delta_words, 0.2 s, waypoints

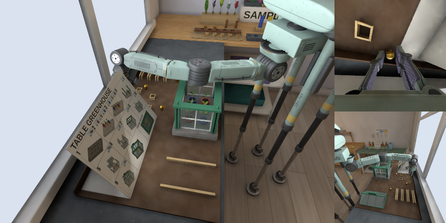R -240 709 799, -6 97 -23, 14 -22 -97, 29. Base. Camera 750, -2 69 72, 100 2 0

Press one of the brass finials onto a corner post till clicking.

R left 1 down 2 tipaway 0 B500500500
